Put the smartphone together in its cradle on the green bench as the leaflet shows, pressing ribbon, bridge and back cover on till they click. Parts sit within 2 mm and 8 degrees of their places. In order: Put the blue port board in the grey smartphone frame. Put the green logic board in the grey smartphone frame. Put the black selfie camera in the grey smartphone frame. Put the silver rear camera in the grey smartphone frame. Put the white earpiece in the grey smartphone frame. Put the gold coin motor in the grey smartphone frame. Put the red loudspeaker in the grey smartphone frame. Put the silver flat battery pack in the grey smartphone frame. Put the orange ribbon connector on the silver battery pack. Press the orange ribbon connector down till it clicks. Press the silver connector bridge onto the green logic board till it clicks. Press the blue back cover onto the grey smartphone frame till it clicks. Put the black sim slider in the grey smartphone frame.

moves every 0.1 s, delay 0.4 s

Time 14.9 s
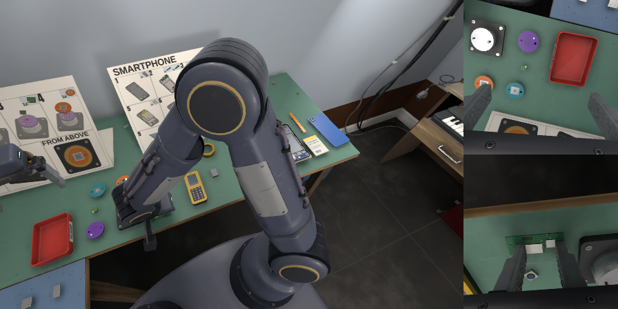C555 R444655311491596526406500465033e497536302 L391606301500600500413500451110e416530229

R514465510
R529466521
R543476531
R549487536500500500500
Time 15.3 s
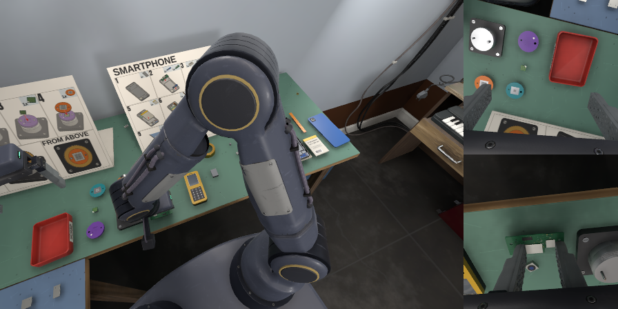C555 R445648311491596526406500465033e503534302 L391606301500600500413500451110e416530229

R551495538
R551498539
R551499538
R551499538
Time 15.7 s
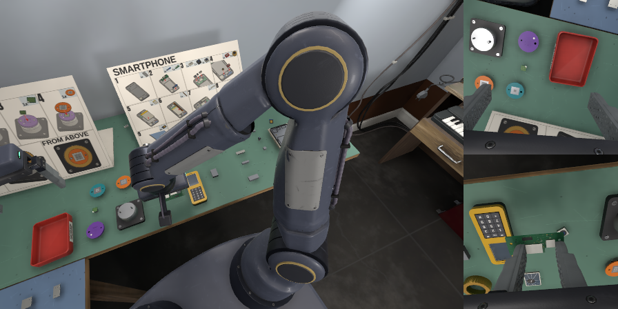C555 R460637323490596525406500465033e525529304 L391606301500600500413500451110e415530229

R551499538501499500500
R551499538
R552500538
R550499538
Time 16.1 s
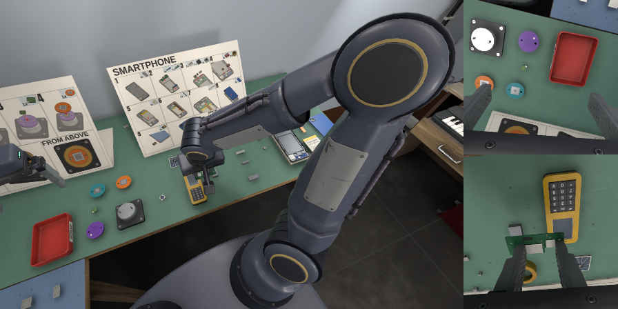C555 R479637337490596525406500465033e539529303 L391606301500600500413500451110e415530229

R551499539
R551499539
R551499538
R551499538500499499500
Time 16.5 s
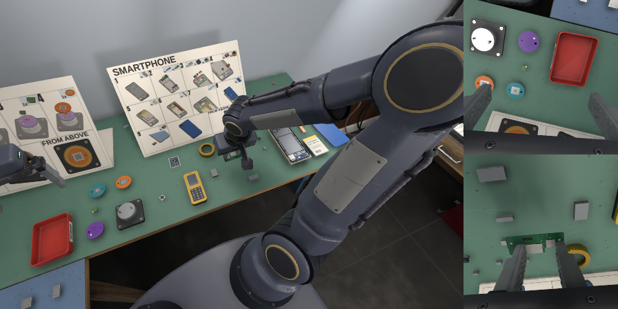C555 R501637354489596526407499464033e550530299 L391606301500600500413500451110e415530229

R549502537
R548506537
R542512531
R528518520
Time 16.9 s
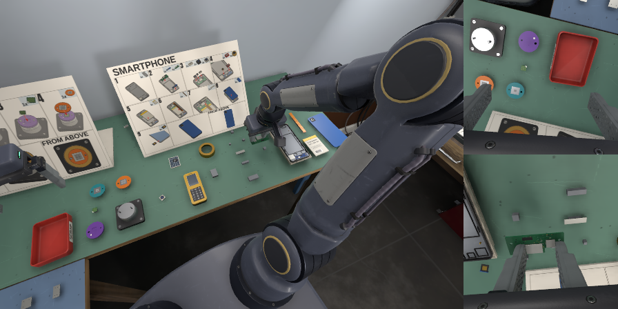C555 R522637370489596525407499464033e552531299 L390606301500600500413500451110e415530229

R516519511
R505515503
R501508500
hold
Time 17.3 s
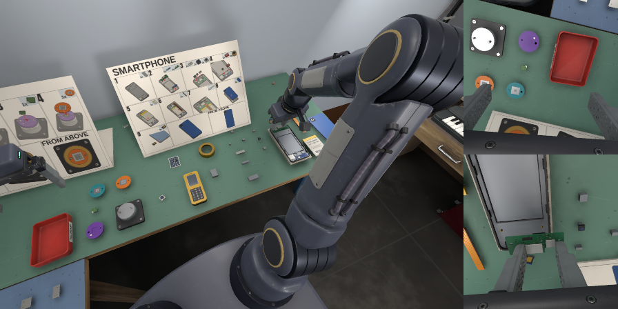C555 R542642385490596525407499463033e551535311 L390606301500600500413500451110e415530228

hold
R499499498
hold
hold
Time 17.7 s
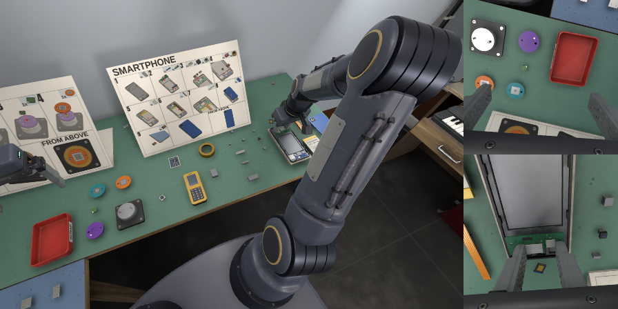C555 R544647387490596525407500463033e551537315 L391606301500600500413500451110e415530228

R499501498
hold
R500502498
R500502499
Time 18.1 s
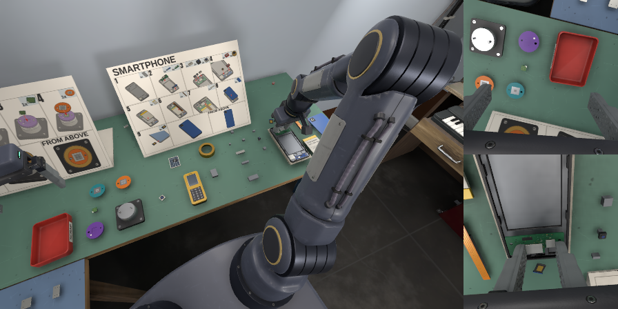C555 R543647387490596525407500463033e551536314 L391606301500600500413500451110e415530228

R500502499
hold
hold
hold
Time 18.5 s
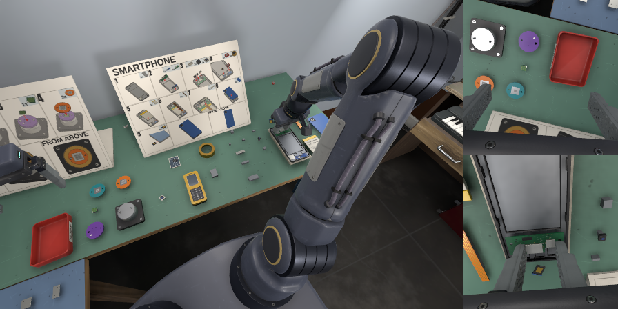C555 R543648386490596525407500463033e551537315 L391606301500600500413500451110e415530229

hold
hold
R499499498
hold
R500499499
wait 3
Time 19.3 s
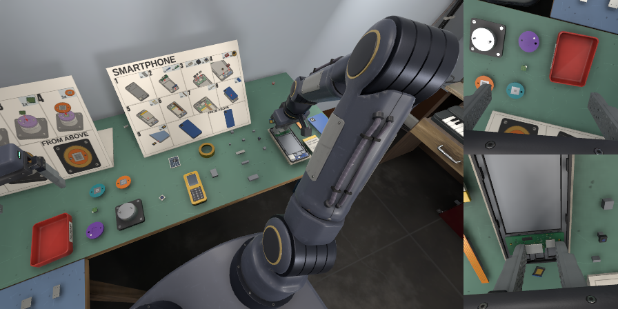C555 R543648386490596526407500463033e551537315 L390606301500600500413500451110e415530228

hold
hold
R500499499500500500515
R499499498500500500505
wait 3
R500498499
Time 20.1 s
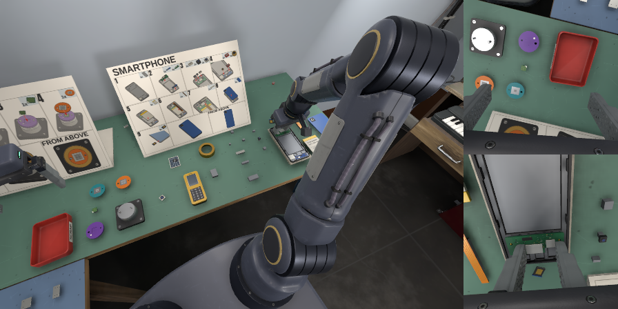C555 R543648386490596525407500463033e551537315 L390606301500600500413500451110e415530228

R500495499
R499491499
R496487498
R485487494496499498500
